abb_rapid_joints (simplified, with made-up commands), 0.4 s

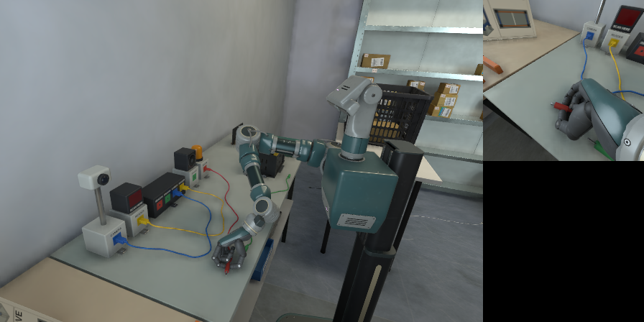R joints 98 6 -116 119 -147 66 -34, 410 201 -4, 0 49 -87, 100 0 0, 3, tips 18 33 106, 19 58 107, 6 43 74, -10 40 66, -21 39 59. Torso joints 656. Base. Camera 326 812 630, 9 -92 -39, -99 -12 5
MoveAbsJ [97.6,5.6,-115.5,119.3,-146.6,65.8,-34.2], v10, fine, tool0;
g_MoveTo 2.9;
Set_thumb [17.8,32.6,105.6];
Set_index [18.6,57.7,107.3];
Set_middle [6.2,43.3,73.8];
Set_ring [-9.8,40.2,65.5];
Set_little [-21.0,39.1,59.0];
Set_torso [656.2];
Set_base [0.0,0.0,0.0];

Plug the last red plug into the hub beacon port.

MoveAbsJ [97.9,5.8,-115.2,119.6,-145.9,66.3,-34.0], v10, fine, tool0;
g_MoveTo 0.0;
Set_thumb [18.0,39.7,103.2];
Set_index [19.8,50.5,103.8];
Set_middle [6.3,43.4,68.5];
Set_ring [-9.8,40.1,61.2];
Set_little [-20.0,40.2,55.3];
